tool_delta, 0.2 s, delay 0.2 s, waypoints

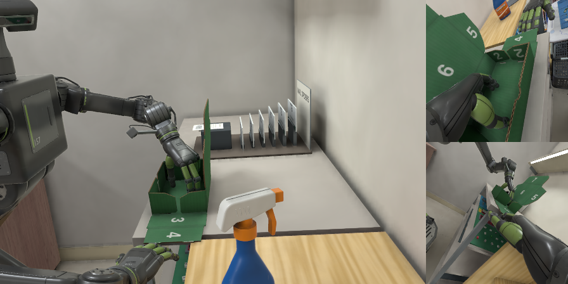R -175 503 673, 10 88 46, 19 -47 86, 21, tips 69 88 86, 31 120 116, 5 127 122, -20 120 117, -43 102 101. L -117 435 1006, 1 100 -1, -67 1 74, 75, tips 15 -2 124, 24 -91 125, 6 -92 125, -10 -40 66, -21 -39 59. Base. Camera 1272, -2 29 96, 100 7 0

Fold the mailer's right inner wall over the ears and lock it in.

R500523478502500500501t500501500i500500500m500500500l500500500 L500502515499501500485t502490501i500500500m501498501r500500499l499500499 B500500500
